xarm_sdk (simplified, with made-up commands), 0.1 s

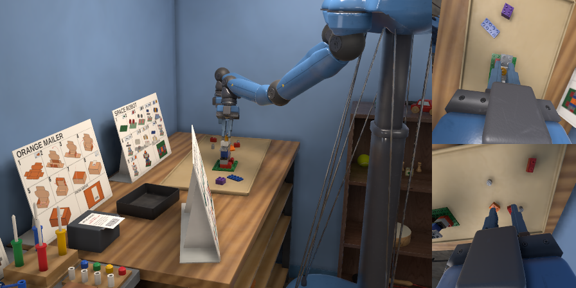R 579 -455 145, 0 0 -100, -2 -100 0, 30. L 515 -134 162, 1 44 -90, 100 -3 0, 14. Base. Camera 251 1839 706, 15 -95 -28, -99 -16 0
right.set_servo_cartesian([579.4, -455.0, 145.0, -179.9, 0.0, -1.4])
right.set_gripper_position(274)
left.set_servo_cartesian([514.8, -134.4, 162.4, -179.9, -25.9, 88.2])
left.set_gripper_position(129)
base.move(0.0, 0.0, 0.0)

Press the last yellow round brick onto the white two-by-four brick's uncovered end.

right.set_servo_cartesian([579.5, -454.8, 145.1, -180.0, 0.0, -1.4])
left.set_servo_cartesian([515.1, -134.6, 158.9, -179.9, -25.8, 88.2])
left.set_gripper_position(2)
base.move(-0.1, 0.0, 0.0)
